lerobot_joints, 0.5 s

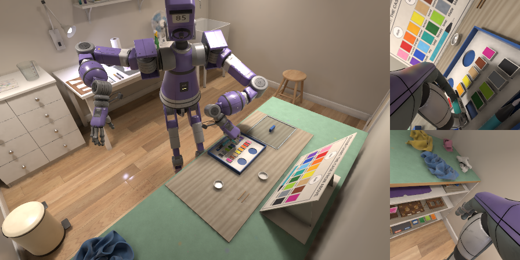R joints 85 116 -80 135 -123 52 -121, 312 -451 187, 0 0 -100, 90 -43 0, 96, tips 15 -12 123, 21 106 124, 4 106 125, -13 107 122. L joints 81 35 -92 114 32 -115 96, 412 177 54, -19 36 -91, -88 -47 -1, 14, tips 15 -27 124, 15 -67 126, 6 -45 64, -10 -42 58. Torso joints 495. Base. Camera 1157 -237 854, -73 19 -65, 28 96 -3
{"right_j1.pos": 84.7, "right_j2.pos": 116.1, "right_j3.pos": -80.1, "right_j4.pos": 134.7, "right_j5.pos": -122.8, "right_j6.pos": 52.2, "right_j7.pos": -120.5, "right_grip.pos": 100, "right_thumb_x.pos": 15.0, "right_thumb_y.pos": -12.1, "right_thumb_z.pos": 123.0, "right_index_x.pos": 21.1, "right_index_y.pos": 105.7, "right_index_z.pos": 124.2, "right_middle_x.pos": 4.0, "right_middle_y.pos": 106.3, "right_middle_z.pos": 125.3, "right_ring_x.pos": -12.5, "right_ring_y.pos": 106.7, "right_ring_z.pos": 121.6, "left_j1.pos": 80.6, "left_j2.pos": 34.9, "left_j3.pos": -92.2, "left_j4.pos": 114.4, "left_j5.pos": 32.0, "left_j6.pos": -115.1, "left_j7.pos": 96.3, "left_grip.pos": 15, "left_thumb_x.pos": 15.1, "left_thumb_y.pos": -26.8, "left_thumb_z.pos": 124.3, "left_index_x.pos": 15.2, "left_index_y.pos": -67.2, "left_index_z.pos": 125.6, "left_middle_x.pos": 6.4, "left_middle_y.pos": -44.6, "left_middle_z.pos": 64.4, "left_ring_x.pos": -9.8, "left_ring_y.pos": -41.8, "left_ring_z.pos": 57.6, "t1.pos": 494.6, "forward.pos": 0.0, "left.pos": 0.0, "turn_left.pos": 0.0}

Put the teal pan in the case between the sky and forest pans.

{"right_j1.pos": 84.8, "right_j2.pos": 116.3, "right_j3.pos": -79.8, "right_j4.pos": 134.7, "right_j5.pos": -122.4, "right_j6.pos": 52.1, "right_j7.pos": -120.8, "right_grip.pos": 100, "right_thumb_x.pos": 14.9, "right_thumb_y.pos": -12.0, "right_thumb_z.pos": 123.1, "right_index_x.pos": 21.1, "right_index_y.pos": 105.6, "right_index_z.pos": 124.2, "right_middle_x.pos": 3.9, "right_middle_y.pos": 106.3, "right_middle_z.pos": 125.3, "right_ring_x.pos": -12.6, "right_ring_y.pos": 106.7, "right_ring_z.pos": 121.6, "left_j1.pos": 82.0, "left_j2.pos": 33.3, "left_j3.pos": -96.0, "left_j4.pos": 112.1, "left_j5.pos": 33.7, "left_j6.pos": -113.3, "left_j7.pos": 100.1, "left_grip.pos": 0, "left_thumb_x.pos": 15.8, "left_thumb_y.pos": -35.1, "left_thumb_z.pos": 122.4, "left_index_x.pos": 16.1, "left_index_y.pos": -59.5, "left_index_z.pos": 124.1, "left_middle_x.pos": 6.3, "left_middle_y.pos": -44.6, "left_middle_z.pos": 65.2, "left_ring_x.pos": -9.7, "left_ring_y.pos": -41.0, "left_ring_z.pos": 58.0, "t1.pos": 493.4, "forward.pos": 0.0, "left.pos": 0.0, "turn_left.pos": 0.0}
